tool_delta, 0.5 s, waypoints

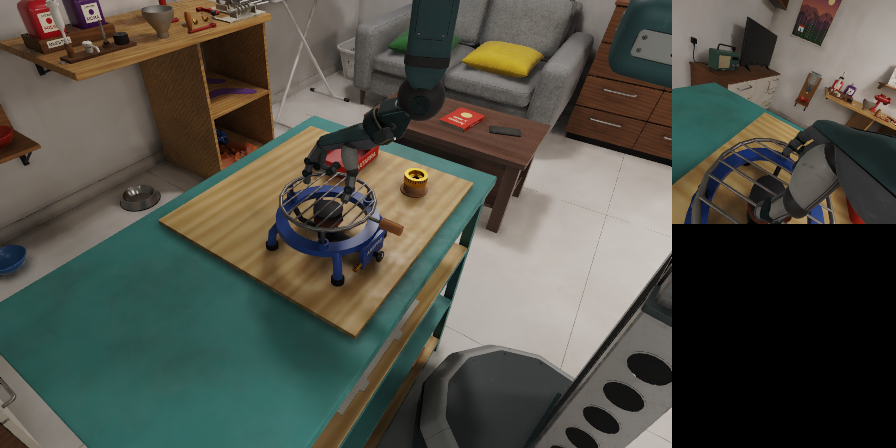R -10 453 641, -25 94 -24, -83 -7 56, 49, tips 15 3 125, 15 90 125, 6 44 74. Camera 605, 1 65 76, 100 -2 0

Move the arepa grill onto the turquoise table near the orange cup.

R487497529500500501498t500502500i500497500m500500499
